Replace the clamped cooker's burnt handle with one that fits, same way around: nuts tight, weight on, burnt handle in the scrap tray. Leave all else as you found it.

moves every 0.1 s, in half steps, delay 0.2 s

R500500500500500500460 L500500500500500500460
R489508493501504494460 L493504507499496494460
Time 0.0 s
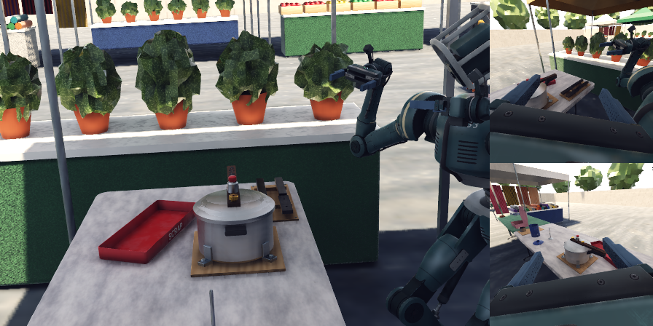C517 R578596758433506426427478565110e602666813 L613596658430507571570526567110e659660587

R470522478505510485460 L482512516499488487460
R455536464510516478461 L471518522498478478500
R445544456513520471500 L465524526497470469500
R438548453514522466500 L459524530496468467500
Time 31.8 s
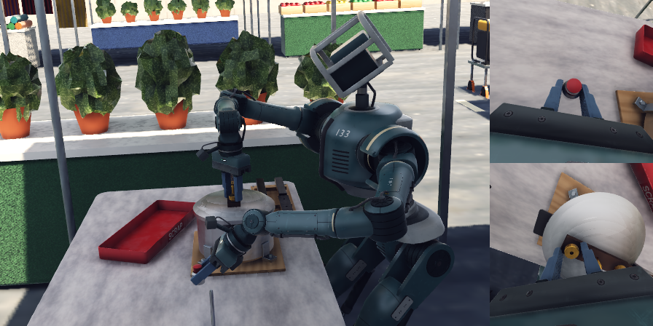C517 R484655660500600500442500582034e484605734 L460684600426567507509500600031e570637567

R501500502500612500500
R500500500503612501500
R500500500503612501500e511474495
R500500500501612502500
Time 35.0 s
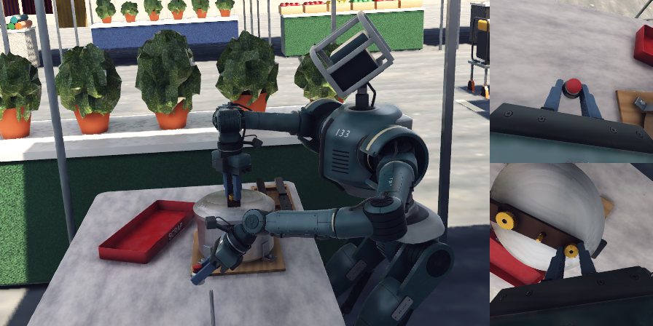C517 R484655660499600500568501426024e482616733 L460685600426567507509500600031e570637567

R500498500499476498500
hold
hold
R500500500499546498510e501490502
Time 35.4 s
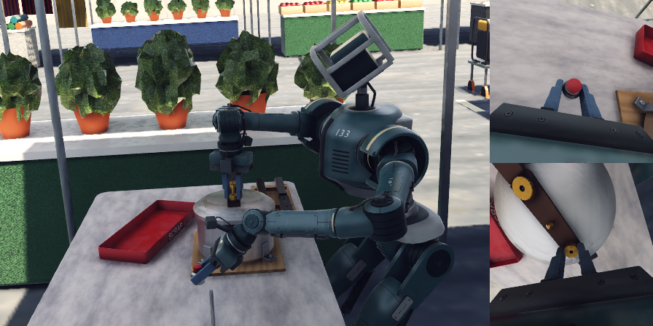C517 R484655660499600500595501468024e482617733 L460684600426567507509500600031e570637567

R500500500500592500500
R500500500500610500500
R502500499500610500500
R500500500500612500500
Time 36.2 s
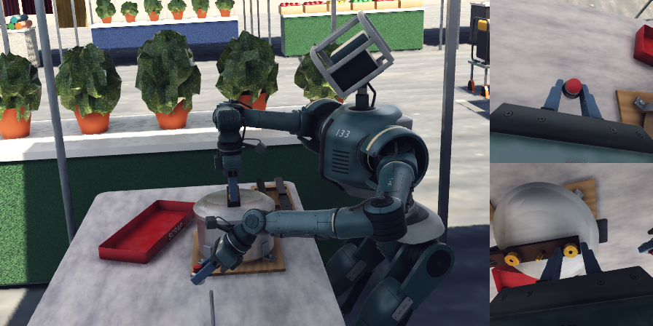C517 R484655660500600500509500400034e482614733 L460684600426567507509500600031e570637567

R500500500501612502500
R500500500503612501500
R500500500500612500500e504482502
R501500502500612500500
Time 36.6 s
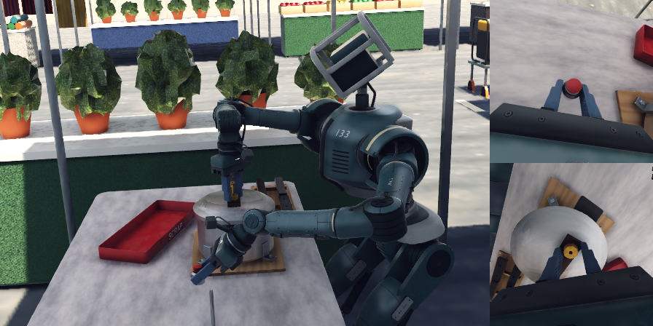C517 R484655660500600500424500434034e483612734 L460684600426567507509500600031e570637567

R501500502501612502500
R500500500501612502500
R500500500501612502500
R500500500500612500500
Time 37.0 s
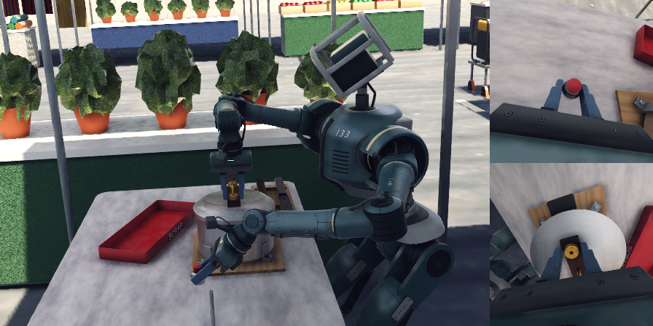C517 R484655660500600500401500512034e483608734 L460684600426567507509500600031e570637567

R500500500500614500500
R500500500501614502500
R500500500501612502500e507476500
R500500500500612500500
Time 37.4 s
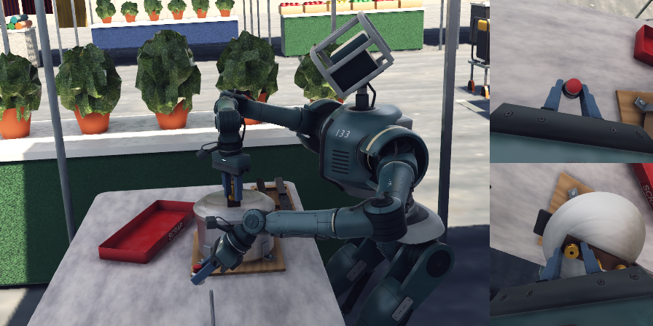C517 R484655660500600500434500575034e484606734 L460684600426567507509500600031e570637567

R500498500500612500500
R501500502501612502500
R502500499501612502500
R500500500500612500500
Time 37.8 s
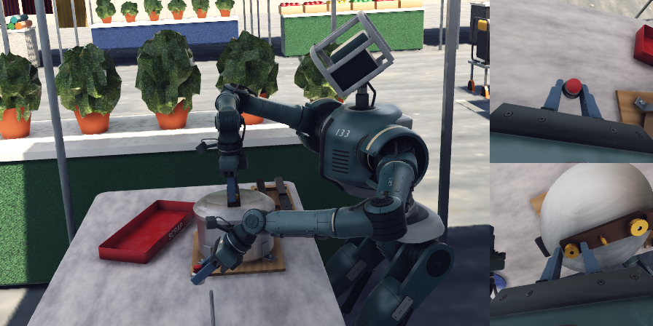C517 R484655660500600500522500598034e486601735 L460685600426567507509500600031e570637567

R500500500500596500466
R500500500500520500500
R500500500500438500500
R500498500499396498500
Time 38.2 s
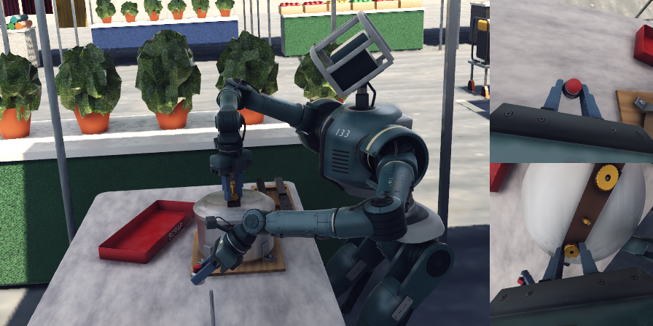C517 R484655660500600500580500560025e487597734 L460684600426567507509500600031e570637567

R499498498499386498500
R499498498499386498500
R499498498499388498500
R499498498499388498500e496512500
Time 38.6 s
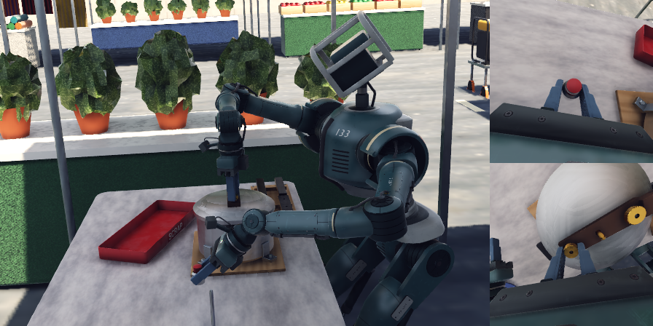C517 R484655660500600500519500598024e486601735 L460684600426567507509500600031e570637567

R499498498499386498500
R499498498497386499500
R499498498497388499500
R499498498497388499500
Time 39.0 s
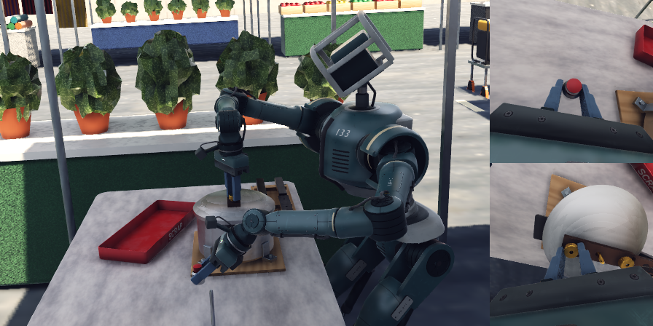C517 R484655660500600501448499586024e485604734 L460684600426567507509500600031e570637567

R499498498499386498500
R501498497498388497500
R501498497498388497500
R501498497498386497500
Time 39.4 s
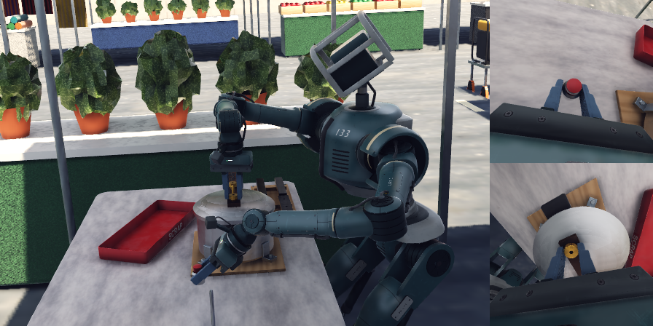C517 R484655660499600501400499509024e483608734 L460684600426567507509500600031e570637567

R501498497499386498500
R501498497499388498500
R501498497499388498500
R501498497499386498500
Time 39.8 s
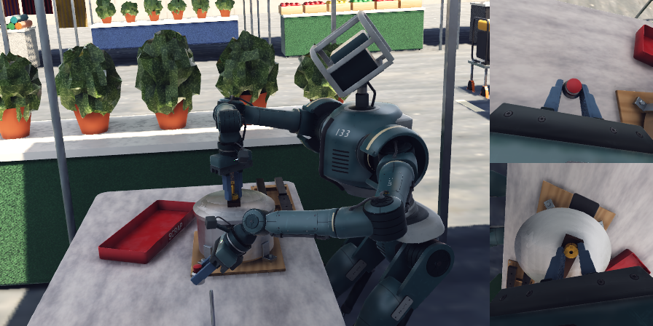C517 R484655660499600500427500432024e483611734 L460684600426567507509500600031e570637567

R501498497501386497500
R501498497501388497500
R501498497499388498500
R502498499499386498500
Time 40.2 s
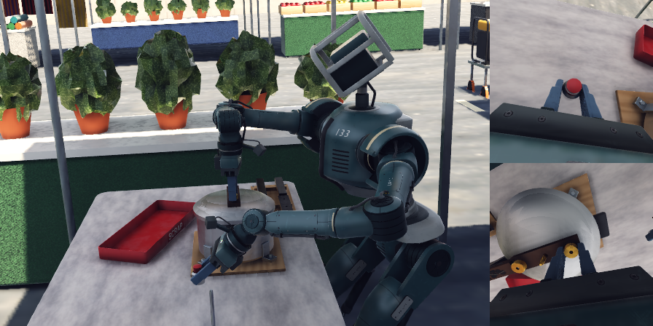C517 R484655660499600500491500400024e482614733 L460684600426567507509500600031e570637567

R502498499499386498500
R502498499499388498500
R502498499499398498500
R502498499499436498500
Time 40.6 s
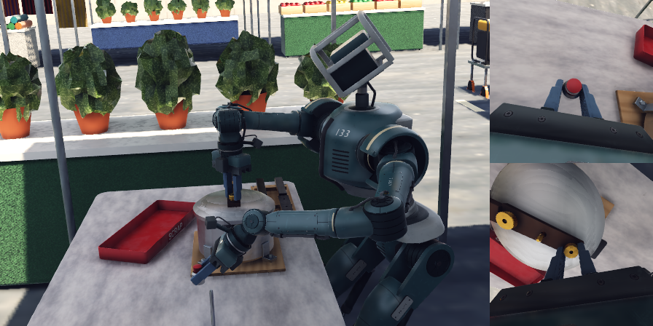C517 R484655660499600500575501434024e482616733 L460684600426567507509500600031e570637567

R500498500501476497500
hold
hold
R500498500500546500510e501492502
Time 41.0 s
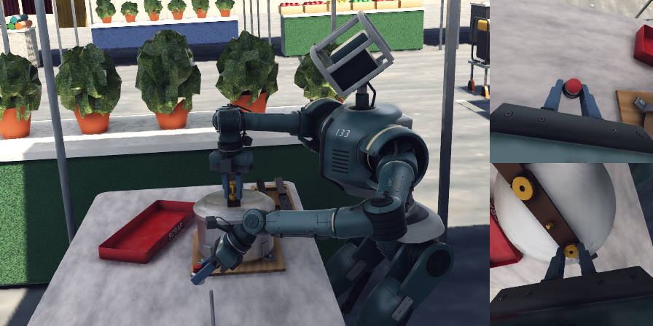C517 R484655660500600500595501468024e482617733 L460684600426567507509500600031e570637567

R500498500500590500500
R500498500500608500500
R500500500500612500500
R500500500500614500500
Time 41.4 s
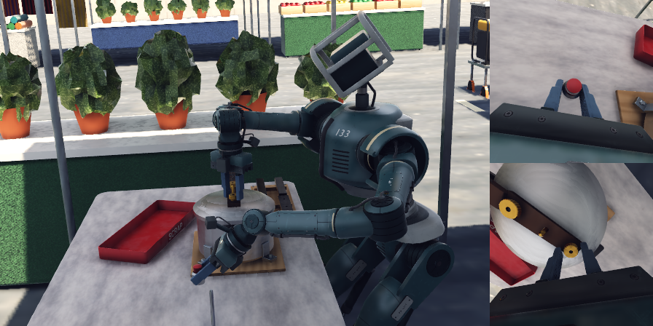C517 R484655660500600500573500432034e482616733 L460685600426567507509500600031e570637567

R500500500500614500500
R500500500501612502500e503482505
R500500500501612502500
R500500500500612500500
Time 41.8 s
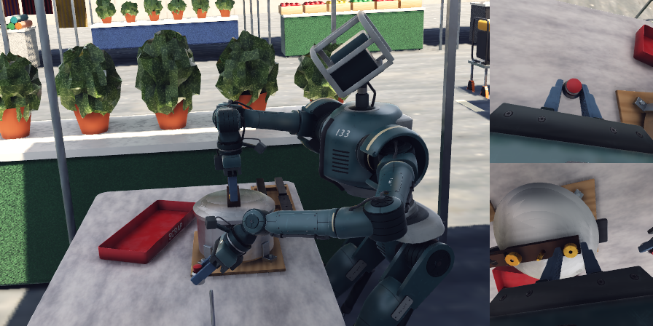C517 R484655660500600500498500400034e482615733 L460684600426567507509500600031e570637567

R500500500500612500500
R500500500500612500500
R502500499500612500500
R501500502501612502500
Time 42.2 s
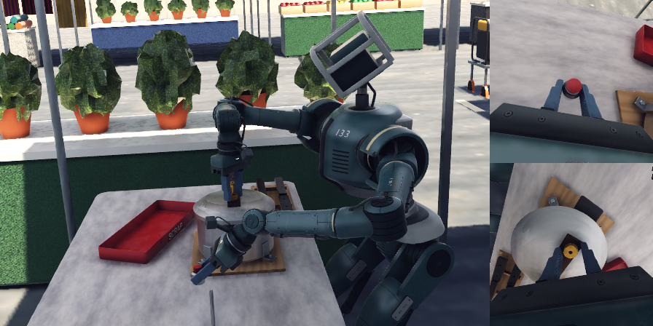C517 R484655660500600500424500435034e483611734 L460684600426567507509500600031e570637567

R501500502501614502500
R500498500500614500500
R500500500500612500500
R500500500501612502500
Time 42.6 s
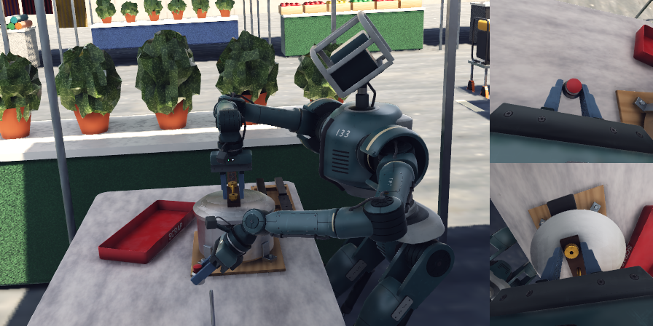C517 R484655660500600500401500512034e483609734 L460684600426567507509500600031e570637567

R500500500501612502500e507476500
R500500500500612500500
R500498500500612500500
R500500500502612499500
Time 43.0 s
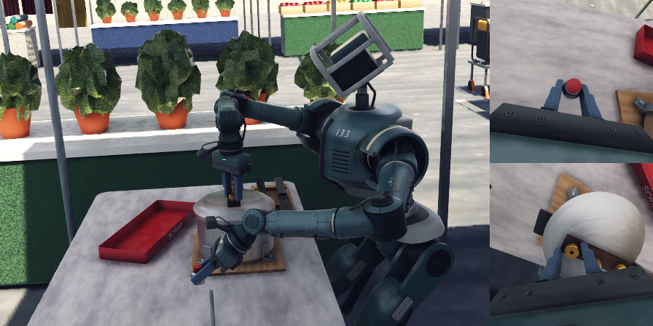C517 R484655660499600500443500582034e484605734 L460684600426567507509500600031e570637567

R500500500503614501500
R500500500501612502500
R500500500501612502500
R500500500500612500500
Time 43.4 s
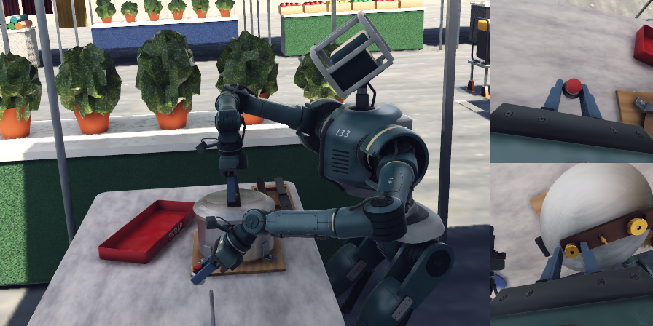C517 R484655660500600500522500597034e486601734 L460685600426567507509500600031e570637567

R500500500500596500466
R501500502500518500500
R501498502500436500500
R500500500500398500500
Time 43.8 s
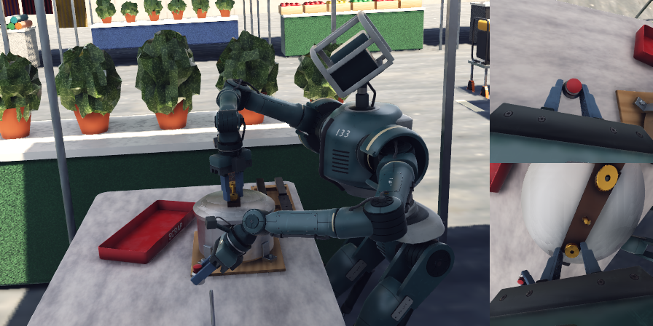C517 R484655660500600500580500560029e487597734 L460684600426567507509500600031e570637567

R499498498499390498500
R499498498499388498500
R499498498497386499500e494514499
R499498498497386499500
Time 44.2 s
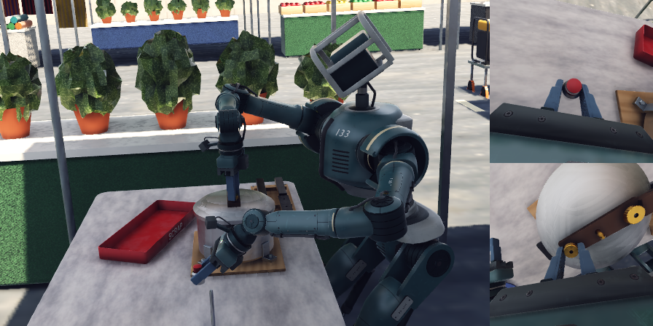C517 R484655660500600500529500596024e486601734 L460684600426567507509500600031e570637567

R499498498497388499500
R499498498497388499500
R498498497497388499500
R498498497499388498500
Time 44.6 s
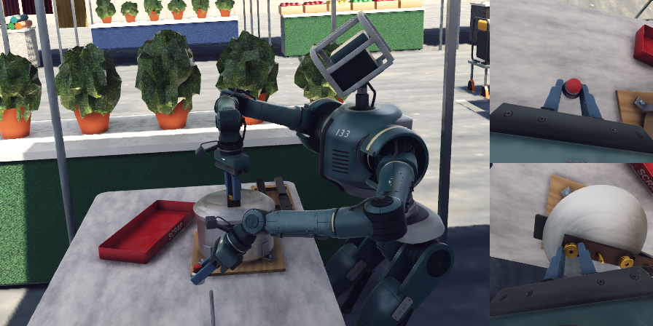C517 R484655660500600501448499586024e484604734 L460684600426567507509500600031e570637567

R498498497499388498500
R500498496498386497500
R500498496496386498500
R501498497496388498500
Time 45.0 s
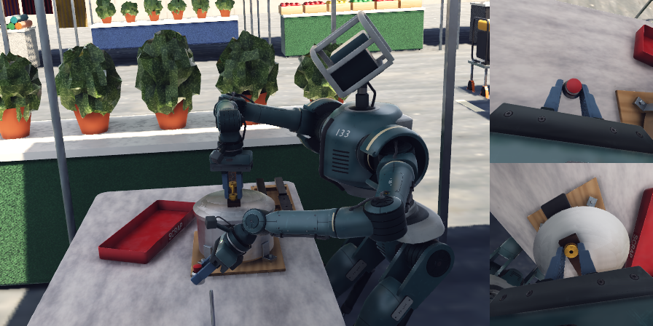C517 R484655660499600501400499509024e483608734 L460684600426567507509500600031e570637567

R501498497499388498500
R501498497499388498500
R501498497499386498500
R501498497499386498500e499506498
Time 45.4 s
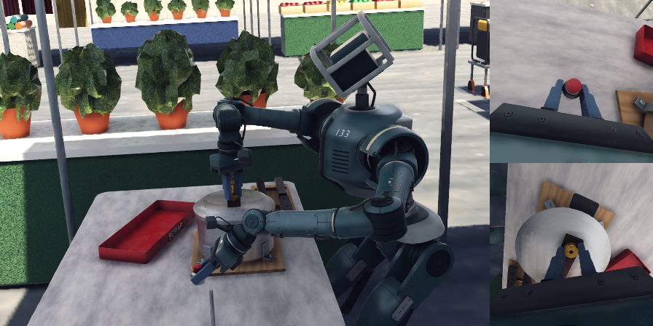C517 R484655660499600500427500432024e483611734 L460684600426567507509500600031e570637567

R501498497499388498500
R501498497499388498500
R501498497499386498500
R502498499499386498500
